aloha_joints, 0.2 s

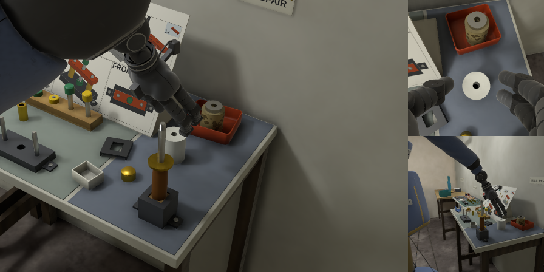R joints 131 17 -122 111 -50 3 -108, 793 61 120, 44 17 -88, 37 -93 0, 64, tips 0 -44 177, 15 42 179, -15 43 178. Torso joints 463. Base. Camera 416 -749 756, 39 69 -61, 90 -43 9
[2.282, 0.297, -2.124, 1.945, -0.870, 0.046, -1.880, 0.42, 0.000, -0.044, 0.177, 0.015, 0.042, 0.179, -0.015, 0.043, 0.178, 0.463, 0.000, 0.000, 0.000]

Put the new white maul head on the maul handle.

[2.272, 0.295, -2.127, 1.947, -0.866, 0.033, -1.880, 0.49, 0.000, -0.050, 0.177, 0.015, 0.048, 0.179, -0.015, 0.049, 0.178, 0.463, 0.000, 0.000, 0.000]
